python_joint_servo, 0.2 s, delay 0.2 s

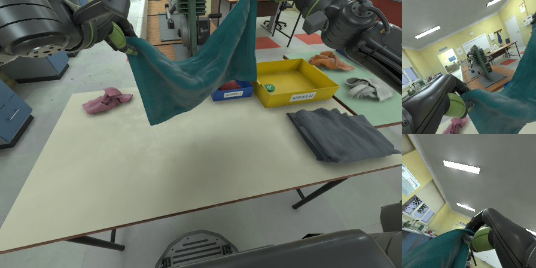R joints 94 69 -76 103 -16 -4 115, 591 -242 456, 80 52 -31, 29 11 95, 0, tips 16 42 123, 22 56 126, 4 54 123, -12 50 122, -28 52 109. L joints 108 44 -80 119 51 -72 81, 525 78 359, 48 -27 -84, -86 3 -50, 0, tips 16 -43 122, 21 -58 126, 4 -57 125, -12 -53 122, -28 -54 109. Torso joints 335. Base. Head -10 50. Camera 98 -14 519, 63 -11 -77, -17 -99 0
right.servo_j([1.649, 1.207, -1.324, 1.794, -0.287, -0.076, 2.002])
right.gripper.move(0.000)
right.move_thumb(0.016, 0.042, 0.123)
right.move_index(0.022, 0.056, 0.126)
right.move_middle(0.004, 0.054, 0.123)
right.move_ring(-0.012, 0.050, 0.122)
right.move_little(-0.028, 0.052, 0.109)
left.servo_j([1.892, 0.762, -1.390, 2.071, 0.896, -1.253, 1.415])
left.gripper.move(0.000)
left.move_thumb(0.016, -0.043, 0.122)
left.move_index(0.021, -0.058, 0.126)
left.move_middle(0.004, -0.057, 0.125)
left.move_ring(-0.012, -0.053, 0.122)
left.move_little(-0.028, -0.054, 0.109)
torso.move(0.335)
base.move(0.000, 0.000, 0.000)
head.move(-0.172, 0.871)

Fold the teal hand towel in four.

right.servo_j([1.687, 1.252, -1.373, 1.913, -0.229, -0.311, 1.962])
right.move_thumb(0.017, 0.054, 0.117)
right.move_index(0.020, 0.045, 0.121)
right.move_middle(0.004, 0.052, 0.123)
right.move_ring(-0.013, 0.050, 0.122)
left.move_thumb(0.017, -0.055, 0.117)
left.move_index(0.020, -0.047, 0.122)
left.move_middle(0.004, -0.054, 0.123)
head.move(-0.170, 0.870)
